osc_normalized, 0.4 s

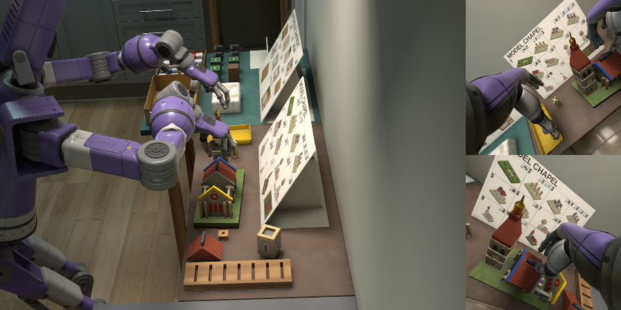R 513 -227 174, 0 1 -100, 83 -56 0, 26, tips 15 26 124, 24 67 126, 6 67 125, -10 40 66. L 593 -14 210, 0 0 -100, -76 65 0, 96, tips 15 12 123, 23 -106 124, 6 -106 125, -10 -40 66. Base. Camera -103 -1550 1166, 37 74 -57, 87 -49 -7

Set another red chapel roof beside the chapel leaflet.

[-0.007, 0.001, -0.138, -0.014, 0.003, -0.001, 0.71, -0.001, 0.037, 0.000, 0.000, -0.051, -0.002, 0.006, -0.046, 0.000, 0.000, 0.000, 0.000, 0.000, 0.000, 0.000, 0.000, 0.000, 0.000, -1.00, 0.000, 0.000, 0.000, 0.000, 0.000, 0.000, 0.000, 0.000, 0.000, 0.000, 0.000, 0.000, 0.000, 0.000, 0.000]
